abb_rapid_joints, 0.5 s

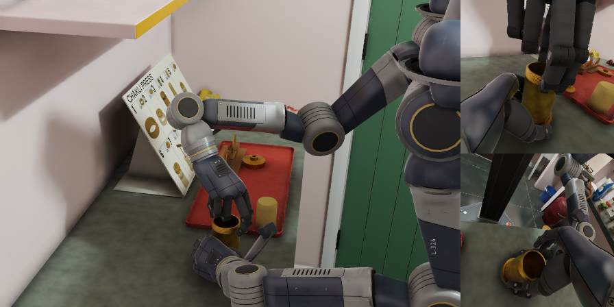R joints -18 52 -21 49 51 -115 -111, 430 55 913, 0 0 -100, -91 41 0, 64, tips 15 7 125, 24 87 126, 6 87 126, -10 40 66, -22 39 59. L joints -4 -7 10 84 75 -55 -38, 429 51 826, 1 -79 -61, -96 16 -23, 58, tips 15 -11 124, 21 -83 126, 4 -84 125, -12 -83 121, -28 -80 109. Torso joints 638. Base. Camera 121 926 1511, 30 -85 -44, -94 -35 3
T_ROB_R: MoveAbsJ [-18.1,52.0,-21.3,48.6,51.0,-115.2,-111.4], vmax, fine, tool0;
T_ROB_R: g_MoveTo 64.3;
T_ROB_R: Set_thumb [14.7,7.3,124.5];
T_ROB_R: Set_index [23.5,86.5,125.5];
T_ROB_R: Set_middle [6.5,86.7,125.6];
T_ROB_R: Set_ring [-9.8,40.3,65.9];
T_ROB_R: Set_little [-21.6,39.3,59.1];
T_ROB_L: MoveAbsJ [-3.6,-6.8,9.5,83.8,75.1,-55.1,-38.2], vmax, fine, tool0;
T_ROB_L: g_MoveTo 57.5;
T_ROB_L: Set_thumb [15.4,-10.7,124.4];
T_ROB_L: Set_index [21.3,-82.8,125.6];
T_ROB_L: Set_middle [4.0,-83.7,125.1];
T_ROB_L: Set_ring [-12.4,-82.9,121.3];
T_ROB_L: Set_little [-27.7,-80.5,108.8];
Set_torso [638.1];
Set_base [0.0,0.0,0.0];

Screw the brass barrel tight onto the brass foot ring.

T_ROB_R: MoveAbsJ [-18.5,63.6,-50.0,34.5,68.4,-115.5,-135.3], vmax, fine, tool0;
T_ROB_R: g_MoveTo 64.1;
T_ROB_R: Set_thumb [14.6,7.7,124.5];
T_ROB_R: Set_index [23.8,87.3,125.5];
T_ROB_R: Set_middle [6.5,86.9,125.6];
T_ROB_R: Set_ring [-9.9,40.4,65.8];
T_ROB_R: Set_little [-21.4,39.3,59.1];
T_ROB_L: MoveAbsJ [-3.6,-6.8,9.5,83.6,75.3,-55.1,-38.4], vmax, fine, tool0;
T_ROB_L: g_MoveTo 42.7;
T_ROB_L: Set_thumb [13.8,-23.7,123.4];
T_ROB_L: Set_index [21.1,-77.8,125.1];
T_ROB_L: Set_middle [4.0,-81.2,125.3];
T_ROB_L: Set_ring [-12.9,-80.8,120.9];
T_ROB_L: Set_little [-27.6,-80.3,108.9];
